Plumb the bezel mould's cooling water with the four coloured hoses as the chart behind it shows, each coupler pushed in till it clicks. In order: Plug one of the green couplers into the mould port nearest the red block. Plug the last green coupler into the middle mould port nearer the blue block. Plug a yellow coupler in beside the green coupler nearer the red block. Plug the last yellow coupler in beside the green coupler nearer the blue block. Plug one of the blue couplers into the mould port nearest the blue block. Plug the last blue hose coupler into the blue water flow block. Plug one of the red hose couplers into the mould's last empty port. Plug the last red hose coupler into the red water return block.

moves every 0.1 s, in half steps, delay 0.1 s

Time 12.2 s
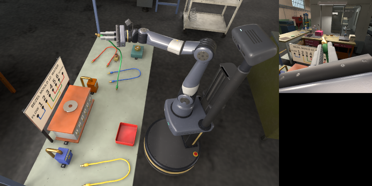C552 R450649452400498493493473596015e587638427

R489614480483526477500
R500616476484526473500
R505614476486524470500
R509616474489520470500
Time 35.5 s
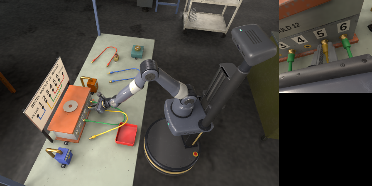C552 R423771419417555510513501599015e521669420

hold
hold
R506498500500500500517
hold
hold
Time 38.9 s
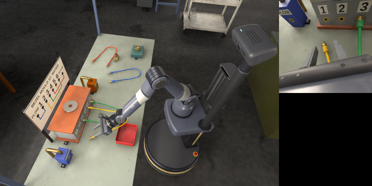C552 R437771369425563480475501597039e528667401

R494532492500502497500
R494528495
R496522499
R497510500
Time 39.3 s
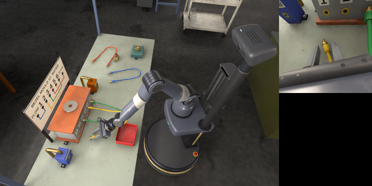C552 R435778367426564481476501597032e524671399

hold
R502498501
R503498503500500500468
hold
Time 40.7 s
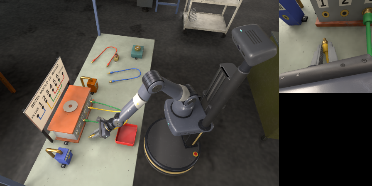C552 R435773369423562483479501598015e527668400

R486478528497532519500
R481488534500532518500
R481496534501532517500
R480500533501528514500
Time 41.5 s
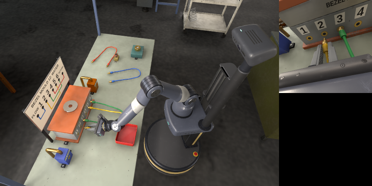C552 R425770380412546511513500599015e522675396

hold
hold
R497498503
R489498504
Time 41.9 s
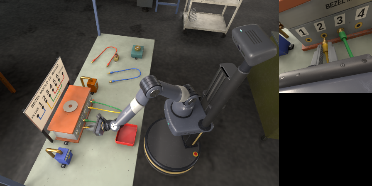C552 R425770380412546511513500599015e522675396

R486498504
R487498502
R489498504
R489498504
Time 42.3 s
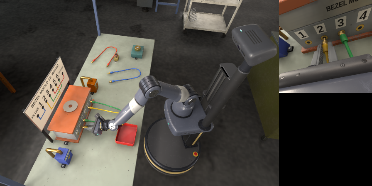C552 R421770380412546511513500599015e521677396

hold
R496496502
hold
hold
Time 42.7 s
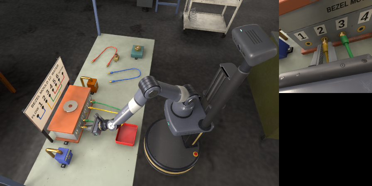C552 R421770380412547511513500599015e521677396

R486496504
R474496506
R465498507
R461498508
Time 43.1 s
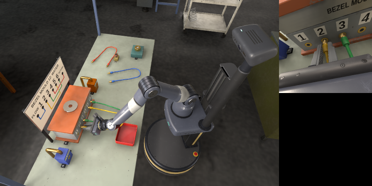C552 R419770380413548512513500599015e520678397

R459498507
hold
hold
R487498502
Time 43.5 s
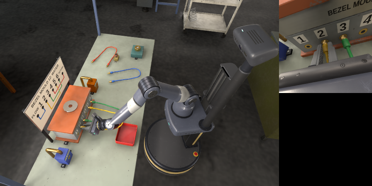C552 R418770381413548511513500599015e519678397

R502498501
R504498501
hold
hold
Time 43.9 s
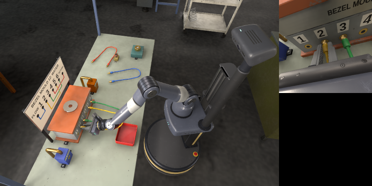C552 R418770381412547511513500599015e519678397

hold
hold
R504496501
hold
hold
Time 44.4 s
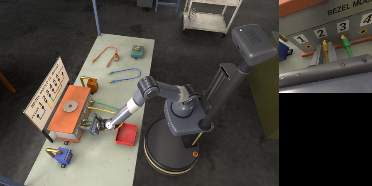C552 R418770381412547511513500599015e520678397

R506498500499500502517
hold
hold
hold
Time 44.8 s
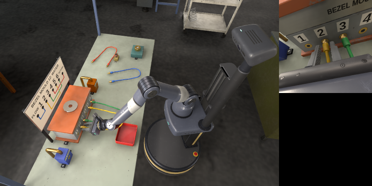C552 R419770380412546511513501599032e520678397

hold
hold
R509486502
R523468501
R539452513501502498500
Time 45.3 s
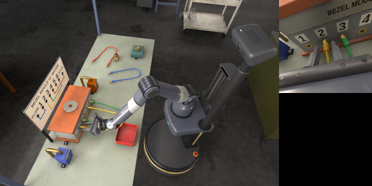C552 R420768380412546511513501599032e522675397

R551444536
R551448563502502494503
R544462586502502489500
R537476598502500486500
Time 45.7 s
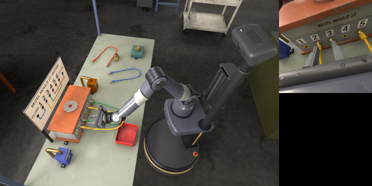C552 R431757395415551513514498599035e531663405

R532486604502496483500
R526494604503492481500
R525498606501490480500
R523500605497490482503
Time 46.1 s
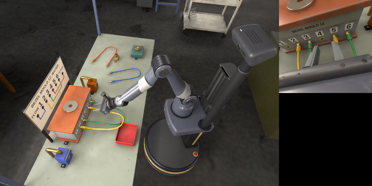C552 R436756417422562509508496600037e536655418

R522500606497488485500
R520500605498488487500
R520500602495488490500
R520498602492486493500
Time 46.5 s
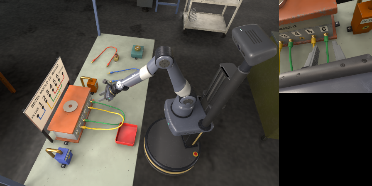C552 R440756437428569501499498600038e540653431

R520498602493486496500
R520502602494486498503
R519504601494486500500
R519506604495484503500
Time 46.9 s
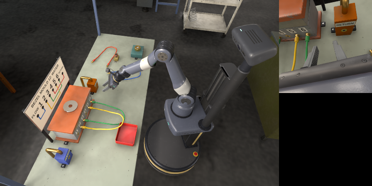C552 R443756459429570489488503599041e541655445

R517508602495484506500
R517512602496484507500
R517514599495484509500
R517516599496484510504
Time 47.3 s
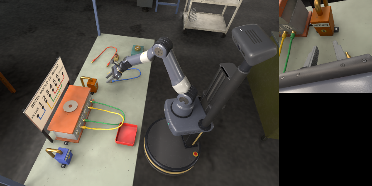C552 R447759484428565476474507596041e540661460

R517520599498484511500
R517524599499486513500
R517528599501488511500
R515530595502494510500
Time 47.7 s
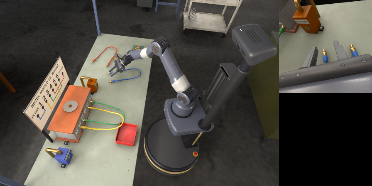C552 R450765505425559468464504593045e539673477

R515530590502498510500
R512524571502502507500
R509518553502504504500
R505510534503504503500
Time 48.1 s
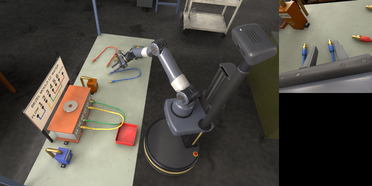C552 R452770520423556470465502594045e540683487

hold
hold
hold
hold
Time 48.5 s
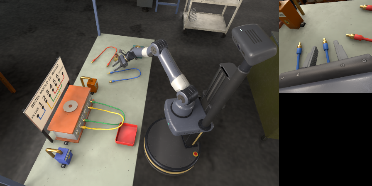C552 R452770521422556471466501594045e540684488

hold
R498498496
hold
hold
hold
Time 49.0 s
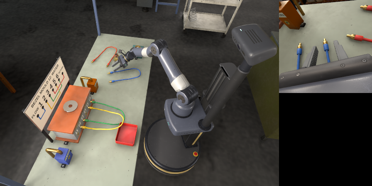C552 R452770520422556471466501594045e540684487

R489512491500500500487
R480526483
R479534484501502498500
R485534490
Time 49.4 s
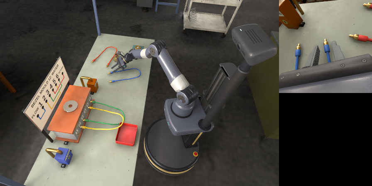C552 R448776518422556472466501594032e537686487

R488530492500500500500
R493522496
R498512499
hold
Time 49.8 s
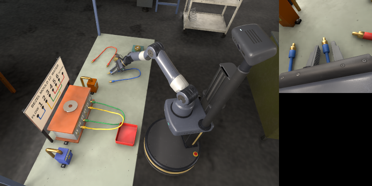C552 R447780517422556471466501594032e535690488

hold
R501500498500500500468
hold
hold
hold
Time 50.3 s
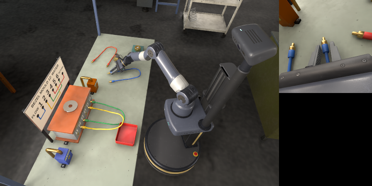C552 R447780518422556471466501594017e535690488

hold
hold
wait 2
R501474493
R499444489502500501500
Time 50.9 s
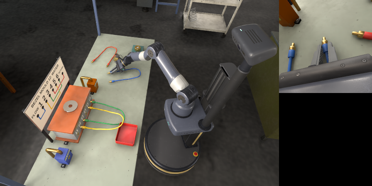C552 R447780517422556471466501594015e535689487

R497412485506500505500
R497398482506500508500
R497388482506502511500
R496384483508506512500
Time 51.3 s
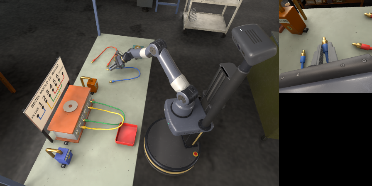C552 R446762514420554474467496594015e540675480

R494384482507508514500
R496384480505510515500
R496384483504512517500
R496384483504514517500
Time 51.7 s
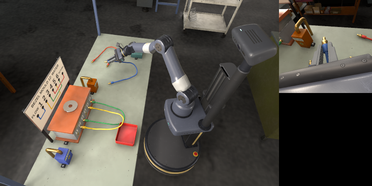C552 R445737511413546482474489596015e547662470

R495382485506516518500
R495384485506518521500
R496384486506518521500
R496382486506520521500
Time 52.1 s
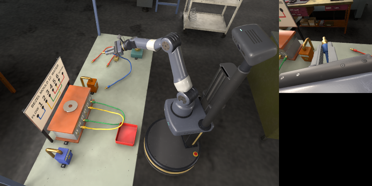C552 R443708507405532496490482598015e555651458

R496382486506520521500
R497382485507520522500
R499382486507520522500
R499382486506520521500
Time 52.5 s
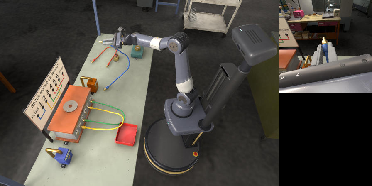C552 R443686505402518510506477597015e563645447

R498384487506522521500
R498382487504524522500
R499382486501524520500
R500384484501524517500
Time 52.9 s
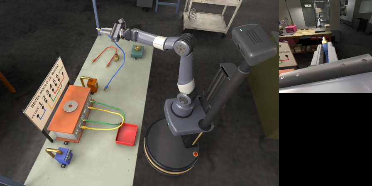C552 R442658502404501529528477593015e568642440

R500384479498522517500
R499386470497522516500
R497394458494518513500
R496404444489514509500
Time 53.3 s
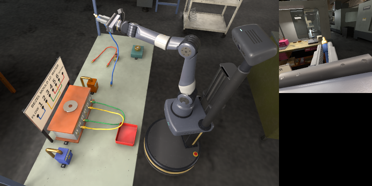C552 R441637497410492543543482588015e571641434

R495420429486508504500
R491436413484504500500
R490454401483500496500
R488470395482496490500
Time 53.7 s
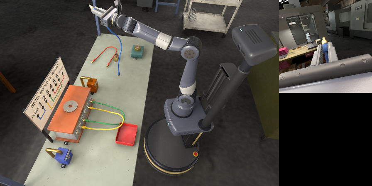C552 R440621480413495549549492587015e572640430

R488486392482492484500
R488498389482490481500
R488504386482488481500
R488504386483488483500
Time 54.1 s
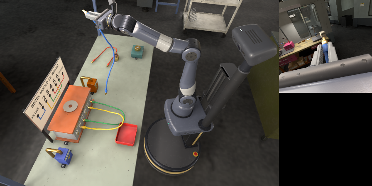C552 R437619456411512543543499590015e569641426

R488506386484486481500
R490506386486484483500
R489506387488484484500
R489506387488484484500
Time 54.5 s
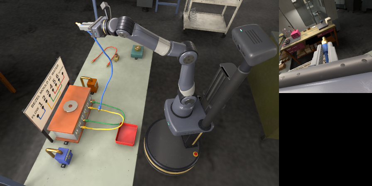C552 R435620427409530530533504594015e562642422

R491516389489482485500
R493528388492482485500
R500542397496484483500
R501560401499484480500
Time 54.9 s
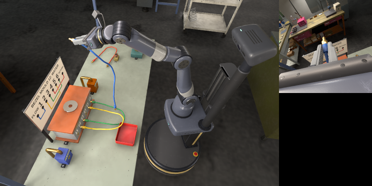C552 R433625406410540518523506597015e555646416

R508574417503486479500
R512588428504488477500
R516598445503492484500
R517604459502496491500
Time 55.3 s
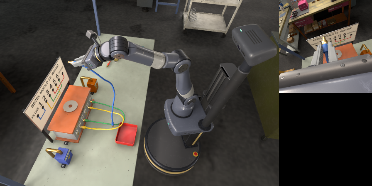C552 R435645387416554511514501599015e557645412

R519604472
R521606476
R521608479
R520606480
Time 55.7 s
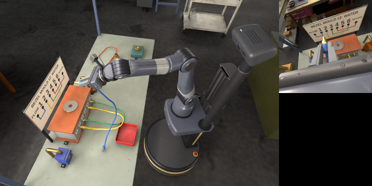C552 R439665381417554511513500599015e564643413

R518610479
R518610479
R516608479
R513608482
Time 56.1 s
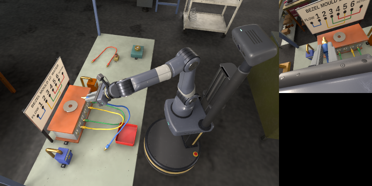C552 R443692376417554511513500599015e564643412

R509610481498500499500
R504608483
R499612483
R495610485
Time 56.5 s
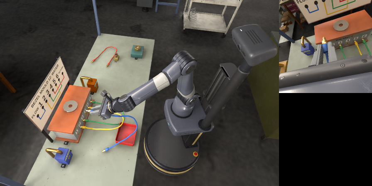C552 R444716372417555511513500599015e557646406

R488610487
R481608489
R472606489
R468604491
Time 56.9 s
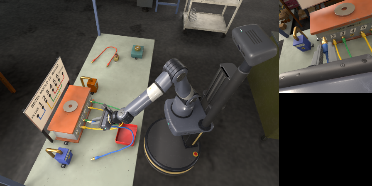C552 R441737369417555511513500599015e544655399

R464602493
R461600493
R458594493
R459584496
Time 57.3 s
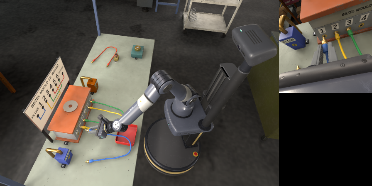C552 R431762366417555511513500599015e530669392

R460558500
R468530504500500500500
R483510504
hold
